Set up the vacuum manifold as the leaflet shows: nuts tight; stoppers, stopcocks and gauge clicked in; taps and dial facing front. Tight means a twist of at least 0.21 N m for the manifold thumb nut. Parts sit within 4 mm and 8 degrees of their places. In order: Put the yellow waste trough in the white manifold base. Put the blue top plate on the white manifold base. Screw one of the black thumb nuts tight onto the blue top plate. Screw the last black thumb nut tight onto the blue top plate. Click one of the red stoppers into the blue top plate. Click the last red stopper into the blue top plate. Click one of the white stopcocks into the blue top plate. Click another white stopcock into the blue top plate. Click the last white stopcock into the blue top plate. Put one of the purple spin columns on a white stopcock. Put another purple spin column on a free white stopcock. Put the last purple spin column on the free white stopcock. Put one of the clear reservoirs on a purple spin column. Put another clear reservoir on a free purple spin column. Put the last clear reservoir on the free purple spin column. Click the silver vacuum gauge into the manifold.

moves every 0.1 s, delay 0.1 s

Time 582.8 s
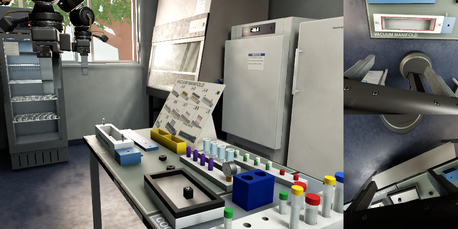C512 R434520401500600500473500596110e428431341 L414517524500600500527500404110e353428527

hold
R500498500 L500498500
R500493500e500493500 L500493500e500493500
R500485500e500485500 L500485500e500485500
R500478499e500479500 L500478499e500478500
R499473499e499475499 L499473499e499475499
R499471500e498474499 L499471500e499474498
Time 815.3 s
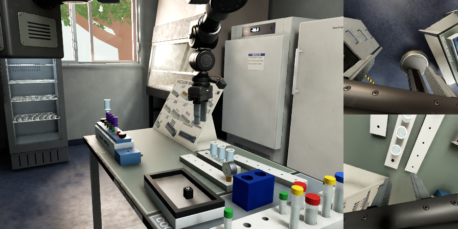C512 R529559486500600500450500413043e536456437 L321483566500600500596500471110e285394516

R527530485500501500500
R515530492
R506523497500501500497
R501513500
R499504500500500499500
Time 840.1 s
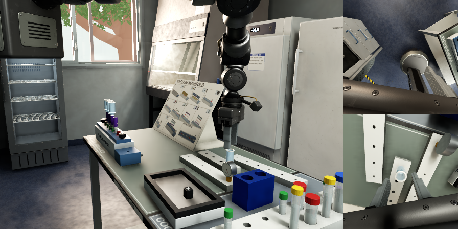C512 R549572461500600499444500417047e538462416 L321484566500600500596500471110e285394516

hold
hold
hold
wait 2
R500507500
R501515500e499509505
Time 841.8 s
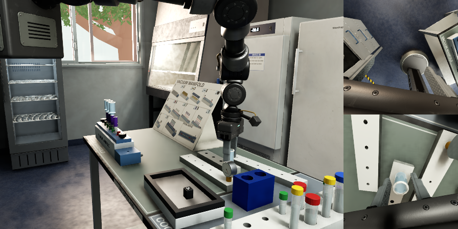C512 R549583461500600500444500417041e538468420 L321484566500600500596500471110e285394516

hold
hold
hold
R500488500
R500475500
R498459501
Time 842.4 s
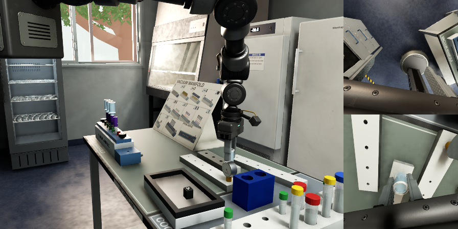C512 R549582461500600500444500417027e538468419 L321484566500600500596500471110e285394516

R495449501
R488445505
R479448510499501500500
R468458517
R459468522
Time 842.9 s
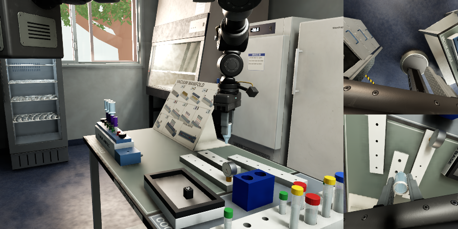C512 R544559463500600501444501417027e538460410 L320483566500600500596500471110e285394516

R452479525
R448487526500501500500e501494532
R446492526e500495539
R447494526500501501500e498495542
R447495527e494495547
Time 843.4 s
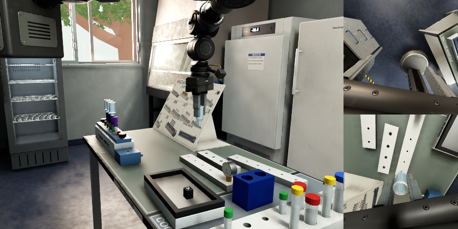C512 R522549474501600500443501418027e538457421 L321483566500600500596500471110e285394516

R447495527500501501500e491497550
R447495526e487493553
R447495526e482490557
R448494526500501500500e479490557
R447494526e475493557
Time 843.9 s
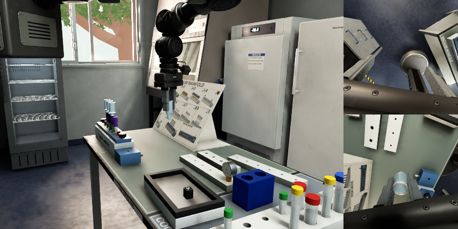C512 R496546487500600500442500419027e533454447 L321484566500600500596500471110e285394516

R447493526500501501500e471489555
R447494526e465486555
R448495526500501500500e463489552
R447495526500501500500e460492549
R447494526
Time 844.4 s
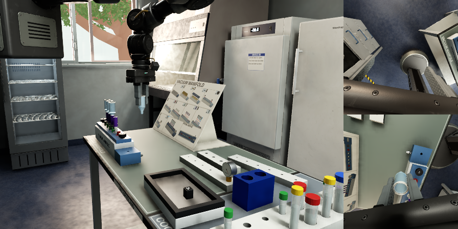C512 R470544500500600500441500420027e518449474 L321484566500600500596500471110e285394516

R448495526
R453500523500501500500
R460506519
R476513512
R490516505
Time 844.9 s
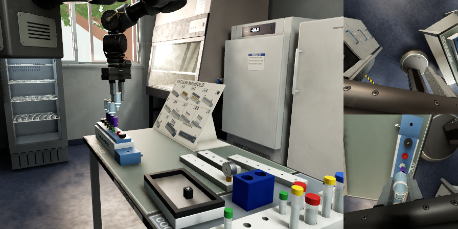C512 R446543512501600499439500421027e497449494 L320484566500600500596500471110e285394516

R498512501
hold
hold
hold
hold
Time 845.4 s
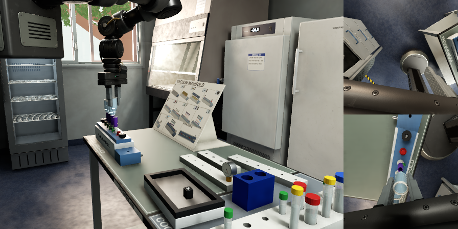C512 R444547514500600500439500420027e495452496 L321483566500600500596500471110e285394516

R502501499500500500509
R504503498
R504505497
R503505498500500500509
R501503499500500500509
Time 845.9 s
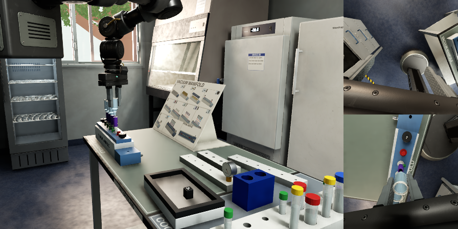C512 R444548513500600500439500420028e496453495 L321484566500600500596500471110e285394516

R500501500500500500509
R500499500500500500509
R500499500500500500509
hold
R500500499500500500509
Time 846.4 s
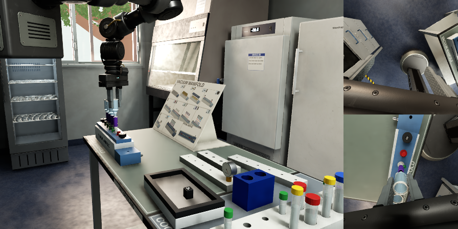C512 R445549513500600500439500420028e496454495 L320484566500600500596500471110e285394516

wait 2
R501501500
R501504500
R501507500
R500508499
R500508500e500503502
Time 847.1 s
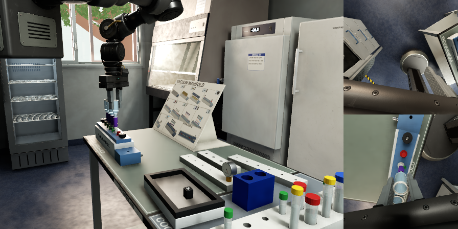C512 R445550513500600500439500421028e496455495 L320484566500600500596500471110e285394516

R500507500e500502502
R500504500
hold
hold
R500500500
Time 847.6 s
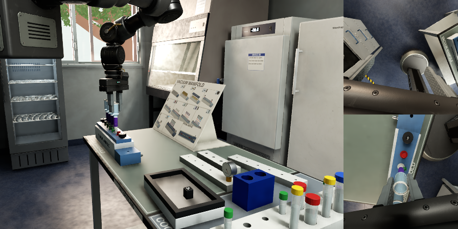C512 R445553513500600500439500420028e496456495 L320484566500600500596500471110e285394516

hold
hold
R500500500500500500514
hold
hold
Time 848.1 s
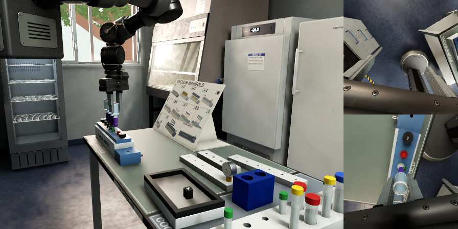C512 R445553513500600500439500420028e495456495 L320484566500600500596500471110e285394516

R500500499
hold
R500491500
R500479500
R506467495500501500500
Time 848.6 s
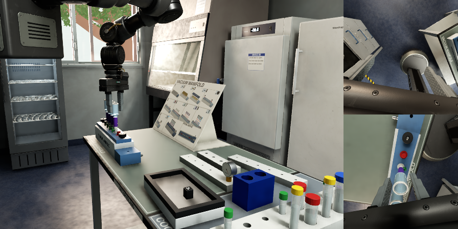C512 R445552513500600500439500421042e496456495 L321484566500600500596500471110e285394516

R514462488500502500500
R527474477500503500500
R538493468500505500497e537493469
R545507463500506500509e541502463
R546510463500506500500
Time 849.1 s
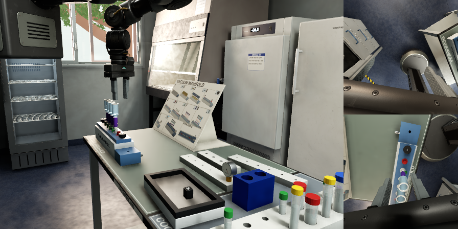C512 R454540505500600500436500423042e506447487 L320484566500600500596500471110e285394516

R546511462499506500500
R545511461499506500500
R545510461500506500497
R545510461500505500500
R545511462500505500509
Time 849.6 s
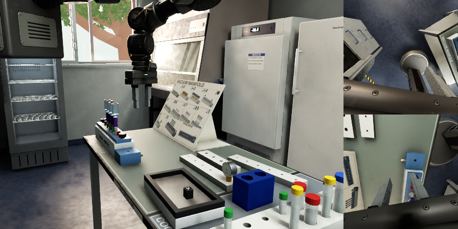C512 R476545486500600500428500430041e526451463 L320484566500600500596500471110e285394516

R545511463500506500500e523508436
R546511463500506499500e519506434
R545510463500506499500
R545510462500506500500
R545510461500506500497
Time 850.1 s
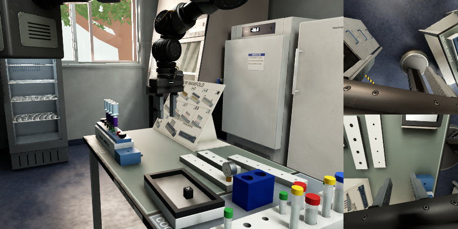C512 R499550468500600500422500437040e538455430 L321483566500600500596500471110e285394516

R546510461500506500496
R545510462500506499509
R545511462499506499500
R545511463499506499500
R545511463500506500500
